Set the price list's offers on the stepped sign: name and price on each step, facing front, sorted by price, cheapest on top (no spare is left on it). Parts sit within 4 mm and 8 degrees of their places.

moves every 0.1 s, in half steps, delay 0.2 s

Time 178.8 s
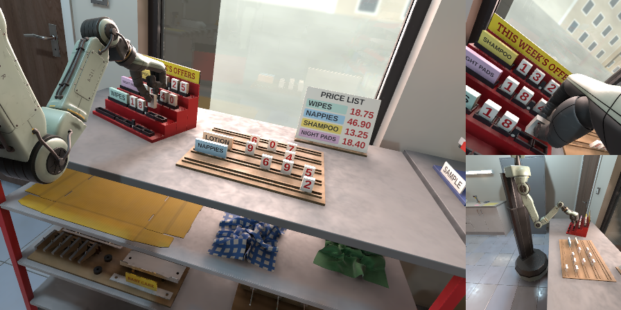C527 R443574481515597521558474577000t519543649i522570650m508553578r487551569e409581378

R502528496503504503500
R501530498
R500524500
R500522500t502507498
R500520500
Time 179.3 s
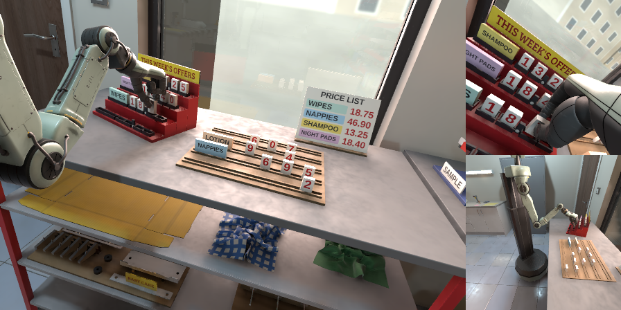C527 R444579480514597522561475575000t519543649i522570650m508553578r487551569e409582374

hold
R500502500500502500500
hold
hold
Rt501505499i500496499
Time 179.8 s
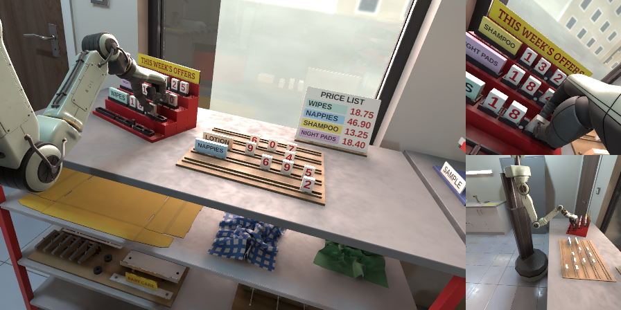C527 R444582480514597522561474575000t520543649i522570650m508553578r487551569e408582372

Rt500502500i500499500
Rt500499500i500501500
hold
Rt500499500i500501500
Rt500499500
Rt501497500i500503500
Rt500494500i499505500m500500502r500499503
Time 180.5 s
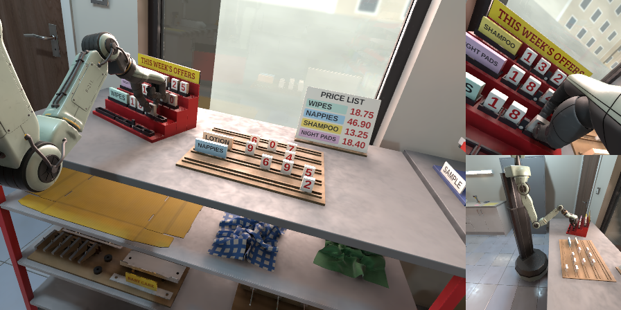C527 R444582481514597522561474575002t520541649i522572651m508553578r487551569e408582372

Rt500495500i499504500m500498505r500499506
Rm500498506r500498508
Rm500498505
Rm500499504r500499504
R501498498m500500503
